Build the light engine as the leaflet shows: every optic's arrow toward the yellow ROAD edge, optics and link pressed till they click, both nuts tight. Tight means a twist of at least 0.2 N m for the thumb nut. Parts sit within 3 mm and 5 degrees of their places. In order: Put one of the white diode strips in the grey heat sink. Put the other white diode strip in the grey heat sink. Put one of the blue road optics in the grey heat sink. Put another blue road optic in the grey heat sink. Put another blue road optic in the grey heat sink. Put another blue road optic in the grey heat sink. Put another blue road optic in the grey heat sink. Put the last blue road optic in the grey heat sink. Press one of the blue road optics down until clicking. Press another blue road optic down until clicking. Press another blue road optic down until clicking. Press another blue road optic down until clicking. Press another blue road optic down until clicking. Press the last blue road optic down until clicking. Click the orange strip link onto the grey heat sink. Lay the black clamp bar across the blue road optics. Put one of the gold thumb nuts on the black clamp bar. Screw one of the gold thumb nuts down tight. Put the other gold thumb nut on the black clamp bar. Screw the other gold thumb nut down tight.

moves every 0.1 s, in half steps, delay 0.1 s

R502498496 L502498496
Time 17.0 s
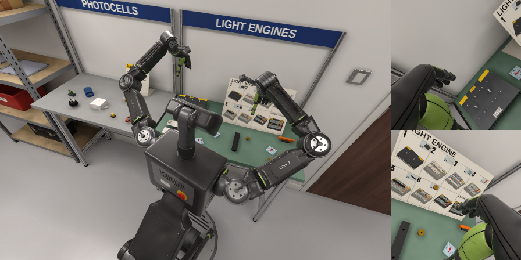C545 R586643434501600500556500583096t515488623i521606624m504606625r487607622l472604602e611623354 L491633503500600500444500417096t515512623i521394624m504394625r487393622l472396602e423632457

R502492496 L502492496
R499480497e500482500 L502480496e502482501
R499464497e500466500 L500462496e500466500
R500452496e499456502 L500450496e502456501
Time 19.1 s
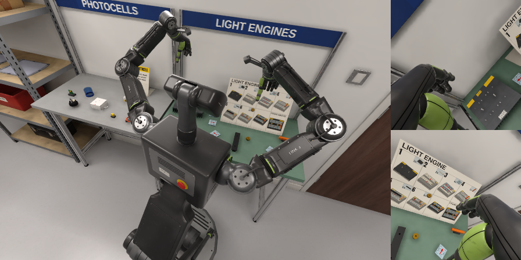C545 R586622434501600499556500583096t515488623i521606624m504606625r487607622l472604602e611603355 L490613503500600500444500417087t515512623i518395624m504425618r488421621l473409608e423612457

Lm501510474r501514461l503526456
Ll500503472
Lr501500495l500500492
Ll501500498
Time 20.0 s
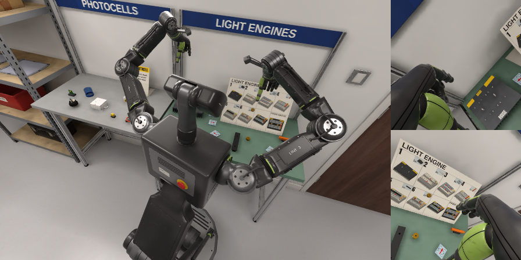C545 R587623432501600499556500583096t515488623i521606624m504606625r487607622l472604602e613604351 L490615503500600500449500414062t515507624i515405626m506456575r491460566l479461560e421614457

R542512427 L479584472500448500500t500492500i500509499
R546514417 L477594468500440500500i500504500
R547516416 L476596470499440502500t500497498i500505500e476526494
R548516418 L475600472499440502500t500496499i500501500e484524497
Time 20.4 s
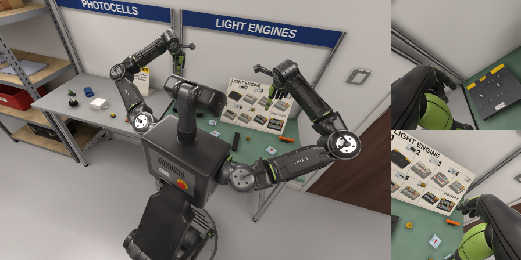C545 R595625419501600500556500583096t515488623i521606624m504606625r487607622l472604602e618609340 L486632498500600500480501402045t515496625i515416625m506456575r491460566l479461560e415620456

R548516418499500502500 L475598472500438500500t500493500i501511499m500500498r500500499l500500499e493522501
R548514418 L475598472500438500500t500496500i500501500m500500499r499500500e500518504
R546514417500500500500 L476598470498440499500t500493500i500506500
R545514419 L475598472498440499500t500498500i500495500m500500501r500500501
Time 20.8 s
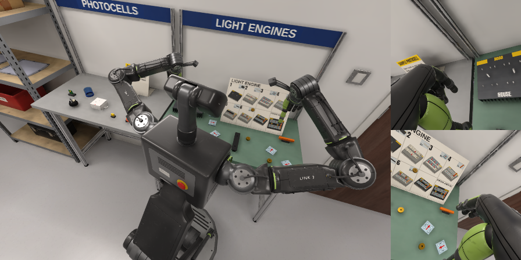C545 R605629401500600500556500583096t515488623i521606624m504606625r487607622l472604602e622618321 L480654492500600501526501403036t515490624i516423625m506456574r490460565l479461559e413625455

R545514419500500500500 L475600472499438502500i500497500
R541512430 L477598473499438502500e520508515
R532510444 L477598473500440500500e523494512
R519506465 L475596472500440500500e523492512
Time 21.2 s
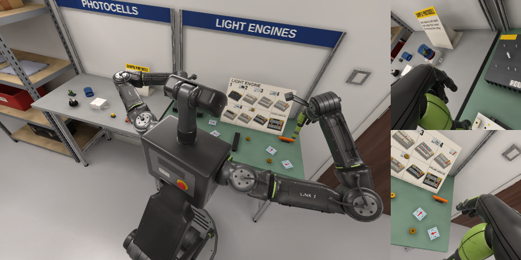C545 R616633383500600501556500583096t515488623i521606624m504606625r487607622l472604602e619628301 L475679486500600500570500429036t515488624i515418625m506456574r490460566l479461559e417628459

L473598471500440500500e524512515
L477584477500446500500e522522514
L481566483498458499500
L489538489500474500500
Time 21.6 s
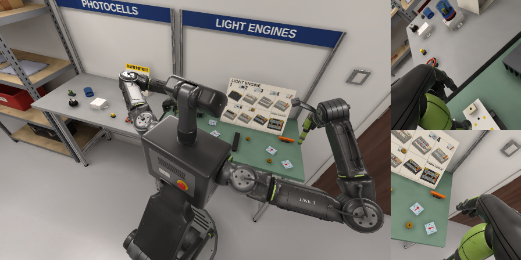C545 R618634380500600500556500583096t515488623i521606624m504606625r487607622l472604602e619629300 L470699480500600501593500463036t515488624i515418625m506456574r490460566l479461559e421632462

R497496497 L494514493
hold
hold
hold
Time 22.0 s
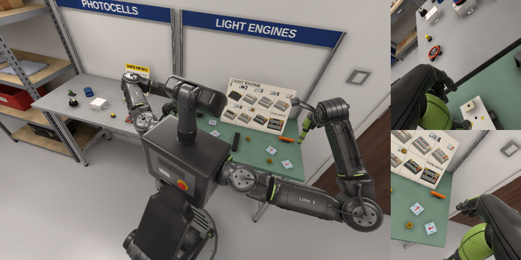C545 R618634380500600500556500583096t515488623i521606624m504606625r487607622l472604602e619629300 L469703479499600501596501470036t515488624i515418625m506456574r490460566l479461559e422633462

hold
hold
L498496499
R497496497
hold
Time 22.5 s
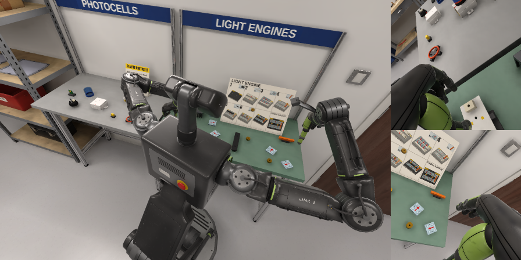C545 R618634380500600500556500583096t515488623i521606624m504606625r487607622l472604602e619629300 L469702479500600501595501470036t515488624i515418625m506456574r490460566l479461559e422633462

hold
R498498499 L498498499
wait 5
L497498497
hold
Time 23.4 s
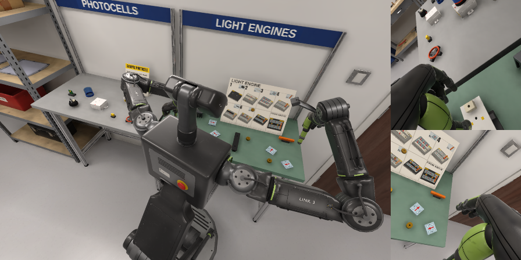C545 R618633380500600500556500583096t515488623i521606624m504606625r487607622l472604602e619629300 L469702479500600500595501470036t515488624i515418625m506456574r490460566l479461559e422633462

hold
hold
L497512501
L497528503
L497536501
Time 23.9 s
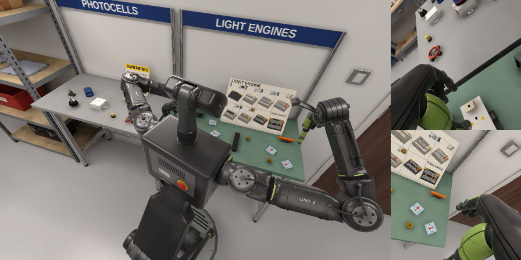C545 R618633380500600500556500583096t515488623i521606624m504606625r487607622l472604602e619629300 L468704480499600500595501470036t515488624i515418625m506456574r490460566l479461559e422634462

L500538500
L500530500
L499520497
L497510497
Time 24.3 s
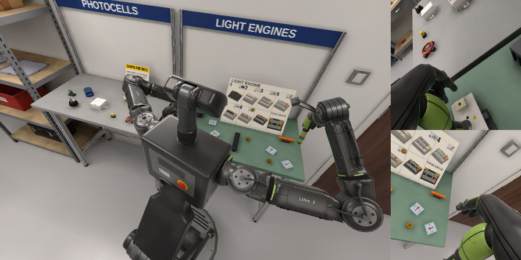C545 R618633380500600500556500583096t515488623i521606624m504606625r487607622l472604602e619629300 L468712480499600500595501470036t515488624i515418625m506456574r490460566l479461559e424637463

L499502497500500500500
L498502499
hold
Lt499501500
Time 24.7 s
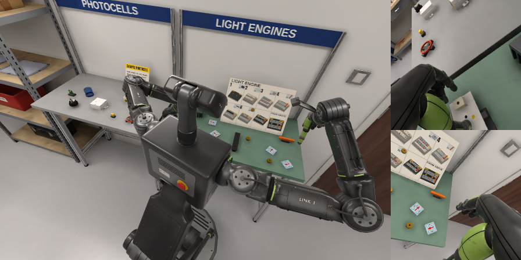C545 R618633380500600500556500583096t515488623i521606624m504606625r487607622l472604602e619629300 L468712480500600500595500470036t515488624i515418625m506456574r490460566l479461559e424637463

L496498498498500499500
L496494500499500497500
L497492501
L498494499
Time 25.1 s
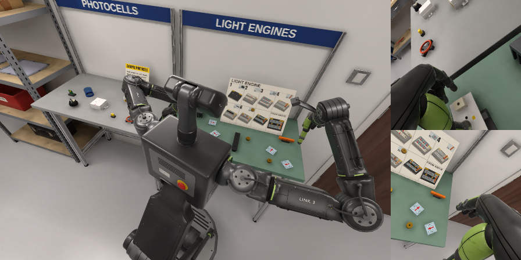C545 R618633380500600500556500583096t515488623i521606624m504606625r487607622l472604602e619629300 L468712480501600500595499470036t515489624i515418625m506456574r490460566l479461559e422637462

hold
Lt500494500i499506500
Lt500488500i499512500
Li500512500
Lt500489500i500510500
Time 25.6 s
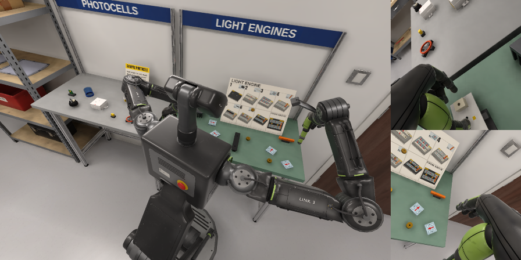C545 R618633380500600500556500583096t515488623i521606624m504606625r487607622l472604602e619629300 L468712480501600500595499470025t515482624i515426625m506456574r490460566l479461559e422637462

Lt500497500i500505500
Lt500497500i500504500
Lt500500499
Lt501495499i501506499m500500498r500500499l500499499
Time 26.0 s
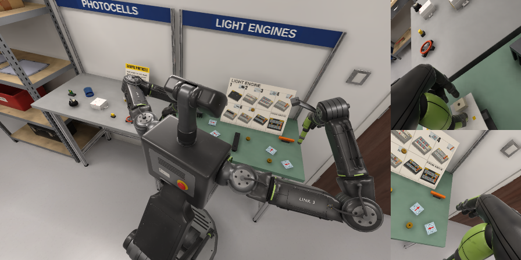C545 R618633380500600500556500583096t515488623i521606624m504606625r487607622l472604602e619629300 L468712480501600500595499470015t515475624i515433625m506456574r490460566l479461559e422637462

Lt500498500i500502500m500500499r499500500l500499500
L499500497t500495499i500505498m500500499r500500499l500500499
L499502497t499500501i499497501m500500501r500500501l500500501
L498502499t500501500
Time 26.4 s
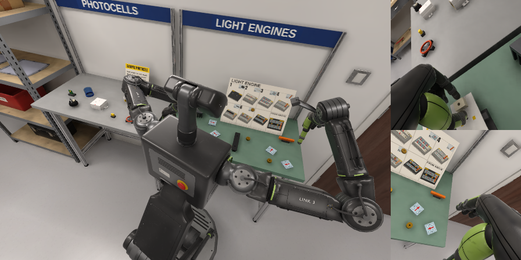C545 R618633380500600500556500583096t515488623i521606624m504606625r487607622l472604602e619629300 L468712480501600500595499470009t515471624i515437624m506456573r490460565l478461559e422637462

L498500499t500502501
Li500499500
Lt500495500i501507499
Lt500494500
Li500506500
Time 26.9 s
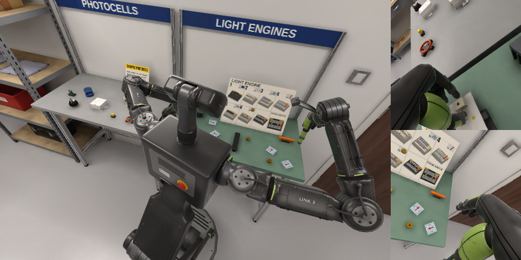C545 R618633380500600500556500583096t515488623i521606624m504606625r487607622l472604602e619629300 L468712480501600500595499470009t515471624i516437625m506456574r490460566l478461560e423637463

Lt500496500i500504500
Lt500499500i500501500
Lt501495498i501505498m500500499r500500498l501500499
Lt501491497i502509497m500500497r500500497l501500497
Li501508497
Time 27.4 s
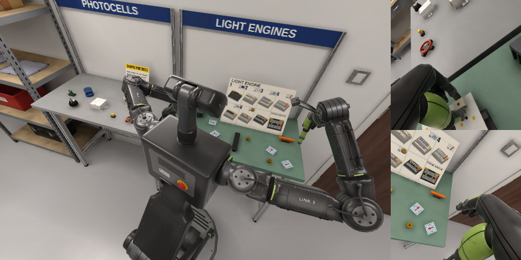C545 R618633380500600500556500583096t515488623i521606624m504606625r487607622l472604602e619629300 L468712480501600500595499470004t515468624i516440625m506456574r490460566l479461559e423637463

Lt500490497i501509497m500500497r500500497
Lm500500497r500500497l501500498
Lm500500497l501500498
Lt501491498m500500497r500500497l500500498
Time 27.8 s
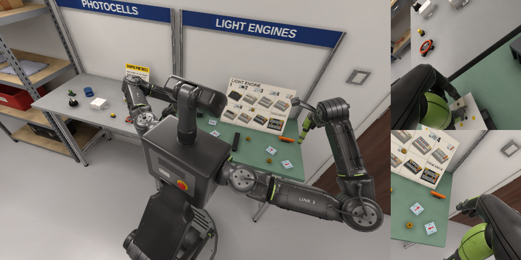C545 R618633380500600500556500583096t515488623i521606624m504606625r487607622l472604602e619629300 L468712480501600500595499470003t515467624i516441625m506456569r490460562l479460556e423637463

Lm500500497r500500497l500500498
hold
Lm500500497r500499497l500499498
hold
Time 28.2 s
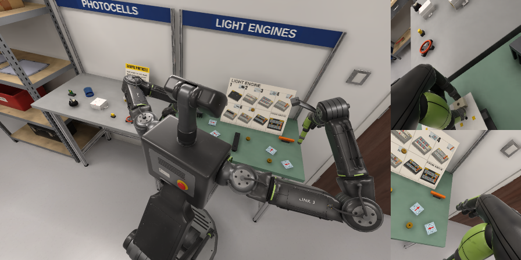C545 R618633380500600500556500583096t515488623i521606624m504606625r487607622l472604602e619629300 L468712480501600500595499470004t515467624i516441625m506456567r490460559l479460554e423637463

Lm500500497l500499498
hold
Lm500499498r499499499l500499499
Lt501489497i502510497
L498494499t501486496i502513496r499498499
L498488499
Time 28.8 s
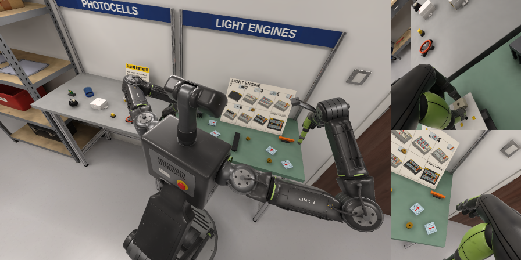C545 R618633380500600500556500583096t515488623i521606624m504606625r487607622l472604602e619629300 L468712480501600500595499470004t515467624i516441625m506455563r490459557l478459551e423637463

L499480497i502514495
L499472497
L498464499e491482496
L498464499e491482496
